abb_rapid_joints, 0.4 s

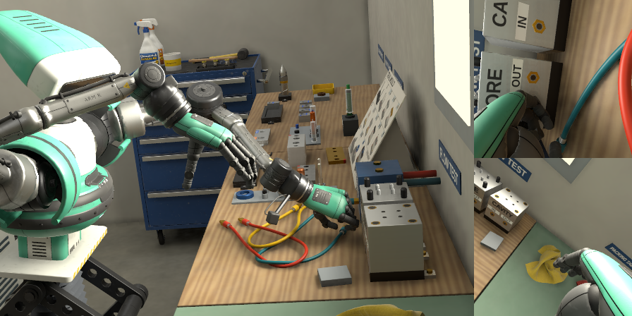R joints 8 116 27 124 101 -69 46, 437 -263 1143, 0 0 -100, 100 0 0, 96, tips 15 -12 123, 21 106 124, 4 106 125, -13 107 122, -28 104 102. L joints 104 27 -117 87 38 -57 47, 658 137 869, 31 51 -80, -88 47 -4, 8, tips 18 -30 106, 18 -64 108, 7 -43 74, -10 -40 66, -21 -39 60. Torso joints 229. Base. Camera 644 -1457 1537, -13 95 -28, 99 11 -10
T_ROB_R: MoveAbsJ [8.5,115.8,27.4,123.9,101.1,-68.9,45.7], vmax, fine, tool0;
T_ROB_R: g_MoveTo 96.0;
T_ROB_R: Set_thumb [15.0,-12.0,123.1];
T_ROB_R: Set_index [21.1,105.6,124.2];
T_ROB_R: Set_middle [4.0,106.3,125.3];
T_ROB_R: Set_ring [-12.5,106.7,121.6];
T_ROB_R: Set_little [-28.1,104.3,102.2];
T_ROB_L: MoveAbsJ [104.2,27.4,-117.4,87.1,38.2,-57.3,47.3], vmax, fine, tool0;
T_ROB_L: g_MoveTo 8.3;
T_ROB_L: Set_thumb [17.5,-30.3,106.3];
T_ROB_L: Set_index [17.6,-63.9,107.6];
T_ROB_L: Set_middle [6.6,-43.3,74.0];
T_ROB_L: Set_ring [-9.6,-40.1,66.1];
T_ROB_L: Set_little [-21.2,-39.3,59.5];
Set_torso [229.1];
Set_base [0.0,0.0,0.0];

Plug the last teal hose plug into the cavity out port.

T_ROB_R: MoveAbsJ [8.4,115.9,27.4,123.8,101.1,-68.9,45.7], vmax, fine, tool0;
T_ROB_L: MoveAbsJ [102.1,27.2,-117.7,85.1,37.5,-54.2,45.8], vmax, fine, tool0;
T_ROB_L: Set_thumb [17.6,-30.4,106.0];
T_ROB_L: Set_index [17.4,-63.6,107.5];
T_ROB_L: Set_middle [6.6,-43.4,74.2];
T_ROB_L: Set_ring [-9.8,-40.4,65.5];
T_ROB_L: Set_little [-20.9,-39.4,59.5];
Set_base [-0.1,0.0,0.0];
